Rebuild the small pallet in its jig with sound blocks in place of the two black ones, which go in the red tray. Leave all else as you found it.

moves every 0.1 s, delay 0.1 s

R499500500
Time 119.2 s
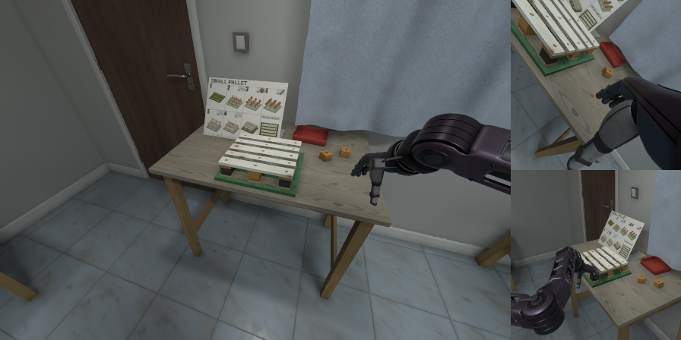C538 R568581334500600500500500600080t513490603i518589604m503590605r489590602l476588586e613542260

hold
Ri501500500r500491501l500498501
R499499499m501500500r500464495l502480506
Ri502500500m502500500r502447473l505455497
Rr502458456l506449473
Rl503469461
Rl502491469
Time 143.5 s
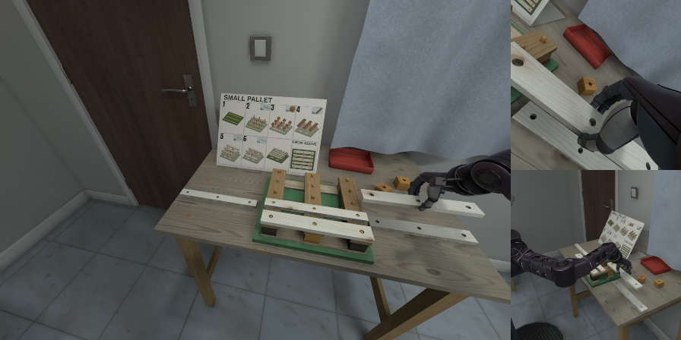C538 R616601337500600500520500598034t513515604i520563605m505563605r491535547l482535543e618555247

R521544495
R508540498
R500529499
R498516499
R498506500
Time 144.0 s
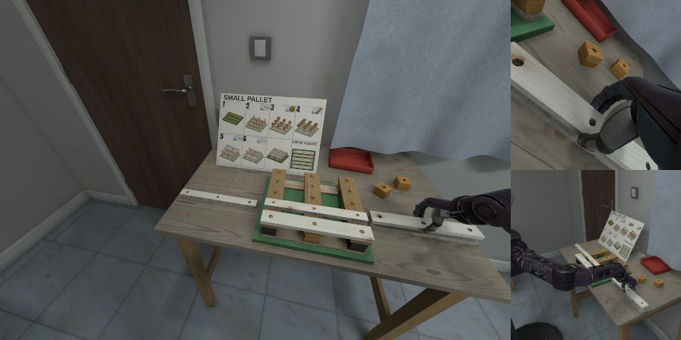C538 R624620335500600500520500598034t513515604i520563605m505563605r491535547l482535543e618558248

hold
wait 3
Rt501517497i499492499m500492498r500501500
R499498499t500506499i500497499m500497499r500501500
Rt500499500i500501500m500501500r500499500
Rt500497500i500503500m500503500r500499500
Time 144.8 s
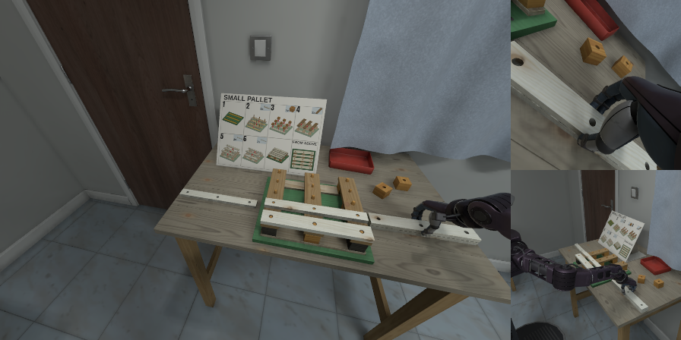C538 R624621335500600500520500598037t513514604i520564605m505564605r492536547l482535543e618558248

Rt500496500i500505500m500505500
R499497500t500495500i500505500m500505500r500500501l500499503
R498488500t500497500i500503500m500503500r500499505
R494476500t500499500l500499503
R482467500
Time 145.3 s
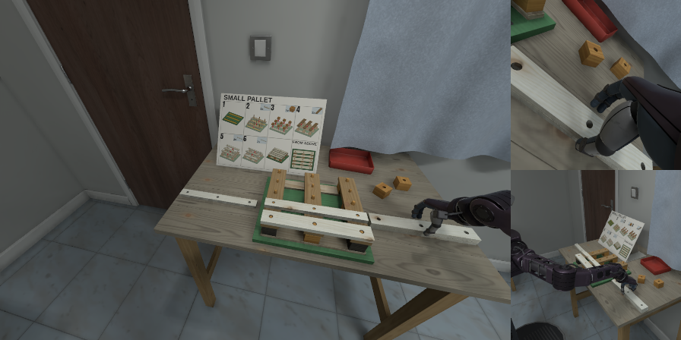C538 R623616335500600500520500598047t513509604i520569605m505569605r492534551l481534546e618558247

R468464501r500500502l501498503
R456468502r500500502
R450475502l501499502
R447482502r500500502l500500501
R446486502l500500501e495489517
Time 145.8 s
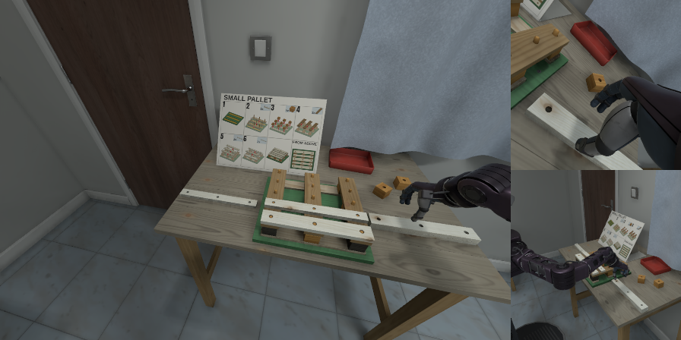C538 R603602336500600500520500598047t513509604i520569605m505569605r492534554l482533549e618555248

R444489502
R444491502
R444494502
R444495503
R443497502e483485534
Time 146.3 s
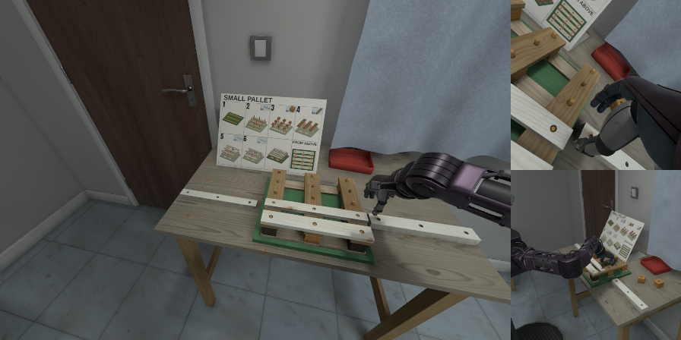C538 R575598337500600500520500598047t513509604i520569605m505569605r492534555l482532550e613549261

R443499502e479483536
R443501502
R445503502
R453507501e474492533
R464510501e476490526
